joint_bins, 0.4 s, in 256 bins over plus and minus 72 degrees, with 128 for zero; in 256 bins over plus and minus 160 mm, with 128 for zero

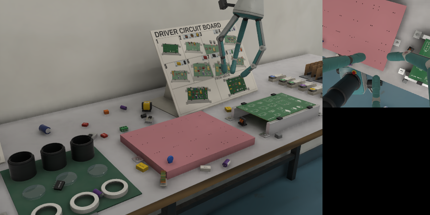R joints 82 103 -77 109 -75 85 -45, 358 -455 191, 10 23 -97, -62 -75 -24, 44, tips 0 -28 199, 25 14 200, -25 14 200. Torso joints 346. Base. Camera 81 426 457, 46 -80 -38, -87 -50 0

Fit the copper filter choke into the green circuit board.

134 125 128 126 114 142 127 64 128 128 128 128 128 128 128 128 128 128 128 128 128
